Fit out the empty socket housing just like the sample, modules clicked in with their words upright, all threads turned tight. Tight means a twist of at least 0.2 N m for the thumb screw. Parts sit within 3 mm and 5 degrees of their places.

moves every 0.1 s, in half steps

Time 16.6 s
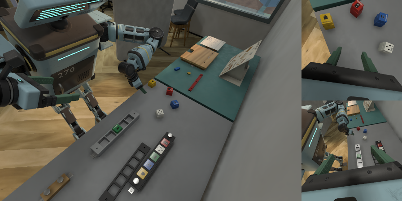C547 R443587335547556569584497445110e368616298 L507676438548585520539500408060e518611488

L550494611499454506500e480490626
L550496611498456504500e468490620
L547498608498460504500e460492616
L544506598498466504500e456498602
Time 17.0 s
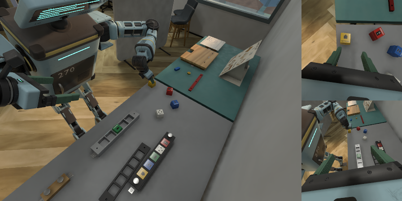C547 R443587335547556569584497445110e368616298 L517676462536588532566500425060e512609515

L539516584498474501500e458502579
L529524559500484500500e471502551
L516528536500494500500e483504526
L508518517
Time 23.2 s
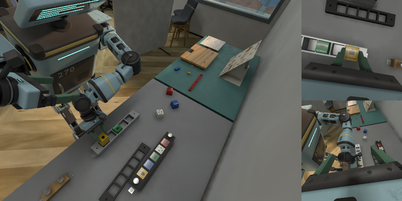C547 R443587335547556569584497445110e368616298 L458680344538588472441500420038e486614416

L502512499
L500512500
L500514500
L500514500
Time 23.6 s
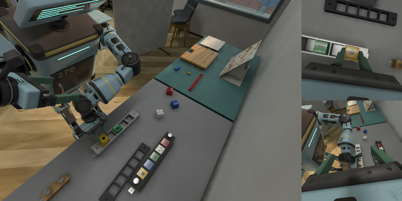C547 R443587335547556569584497445110e368616298 L458682344538588472441500420038e486615416

hold
L502504499
hold
L500500500
hold
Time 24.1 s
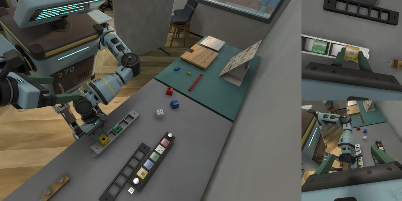C547 R443587335547556569584497445110e368616298 L458684344538588472441500420038e486616416

hold
hold
L499498498
hold
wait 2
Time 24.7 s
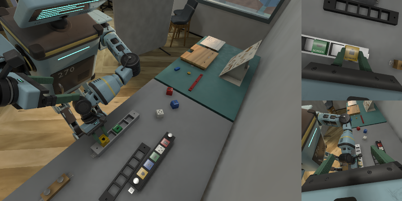C547 R443587335547556569584497445110e368616298 L458684344538588472441500420038e486616416

L500512500
L500524500
L499536498
L499548498501500502500
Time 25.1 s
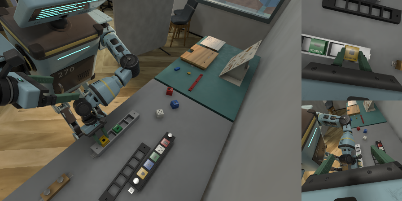C547 R443586336547556569584497445110e368616298 L458687344539588472441501419038e485618415

L500548500502500503500
L500556500
L500544500
L500538500
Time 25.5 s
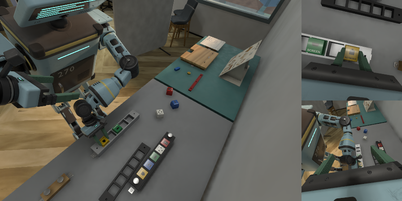C547 R442587336547556569584497445110e368616298 L458689344540587471441500419038e484620415

L499526498
L499514498504500505500
L499504498502500503500
L499498498
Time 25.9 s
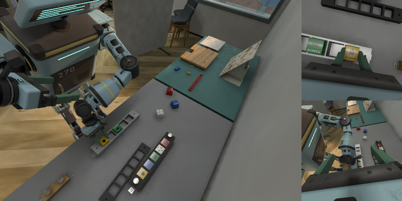C547 R443587335547556569584497445110e368616298 L458689344540587471441500419038e485620415

L499496498
hold
hold
hold
L499496498501500502521
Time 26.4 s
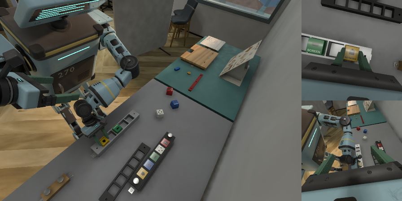C547 R443587335547556569584497445110e368616298 L458689344539588472441500419038e485620415

hold
hold
hold
hold
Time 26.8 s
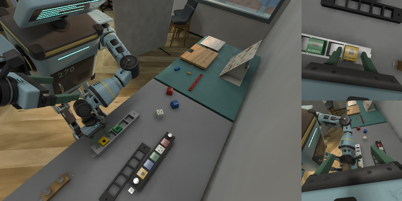C547 R443587335547556569584497445110e368616298 L458689344539588472441500419059e485620415

hold
L504478505
L513456513500498500500
L537454540500486500500e538466526
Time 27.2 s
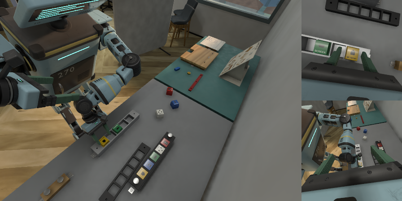C547 R443587335547556569584497445110e368616298 L460683346539588473442500418059e487617416

L561470567500474500500
L578484581500464500500
L585492591501458502500
L586496595501454502500
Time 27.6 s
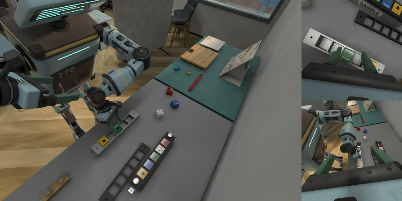C547 R443587335547556569584497445110e368616298 L474679362544588482463500407059e499614428

L587498597502450499500e551496567
L586498595502446499500e545494566
L583498595500444500500e542498572
L583496595500442500500e537500575
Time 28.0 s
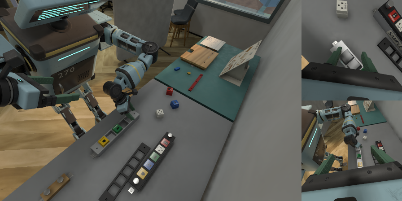C547 R443587335547556569584497445110e368616298 L493678383547588500502499400059e510613444

L583498598503440500500e533502576
L582498596503440500500e528502577
L582498596500440500500e523500581
L579496593500440500500
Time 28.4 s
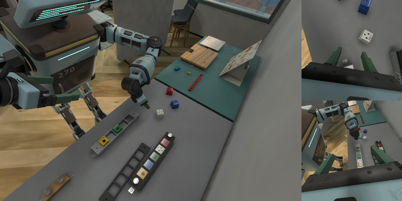C547 R443586335547556569584497445110e368616298 L513677406541588524551500414059e516613461

L580496595500440500500
L579498596502442499500
L577496594500446500500
L578496591500448500500e503492572
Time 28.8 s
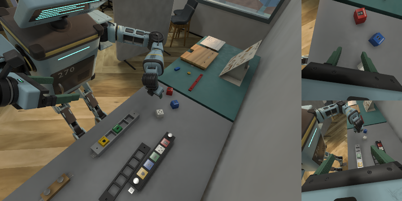C547 R443587335547556569584497445110e368616298 L530677427526588538582500443059e519613479

L578494591500448500500e500490564
L577496590502452499500e496494557
L578498589502456499500
L570508582500464500500
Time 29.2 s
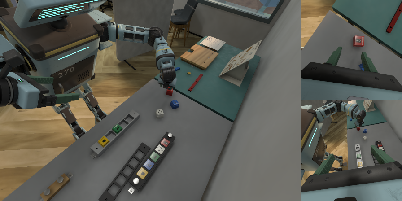C547 R443587335547556569584497445110e368616298 L547676447511588546597500476059e518612492

L560516570500472500500
L544526549500482500500
L528528529
L513518513
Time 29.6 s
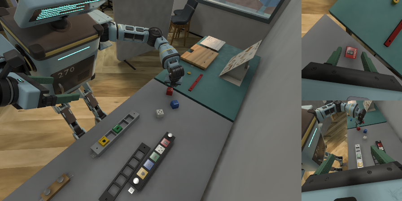C547 R443587335547556569584497445110e368616298 L555681456506588546599500487059e517614497

L502506503
hold
L500500500
L502502499
L502516499
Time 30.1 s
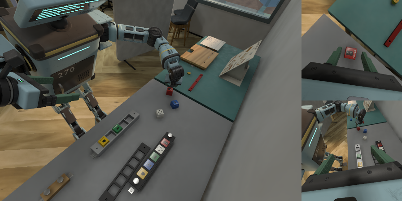C547 R443587335547556569584497445110e368616298 L555682456506588546599500486059e517614497

L502532499
L502538499502500499500
L502536499
L500528500
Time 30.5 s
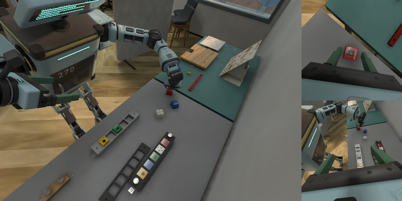C547 R443587335547556569584497445110e368616298 L556689456507588547599500486059e517618495

L500520500
L500510500
hold
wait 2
L500500500500500500460
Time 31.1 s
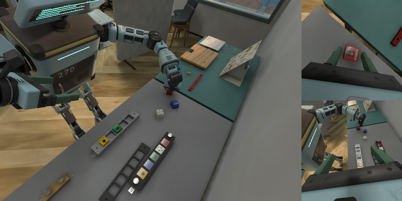C547 R443587335547556569584497445110e368616298 L556692456507588547599500486059e517619494

L500500500500500500460
L500500500500500500460
L500500500500500500460
L500500500500500500490
